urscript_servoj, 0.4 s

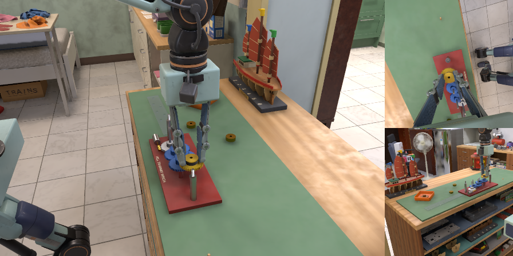R joints 59 35 54 94 -31 67 -87, 501 -181 101, 0 -1 -100, -100 -1 0, 27. Torso joints 287. Base. Camera 378 -682 465, 21 83 -51, 97 -26 -2
servoj([1.0343, 0.6183, 0.9499, 1.6467, -0.5454, 1.1648, -1.5244])
rq_move(204)
set_torso([0.287])
set_base([0.000, 0.000, 0.0000])

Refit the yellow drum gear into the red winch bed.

servoj([1.0291, 0.6276, 0.9404, 1.6597, -0.5552, 1.1440, -1.5165])
rq_move(219)
set_base([0.000, 0.000, 0.0001])
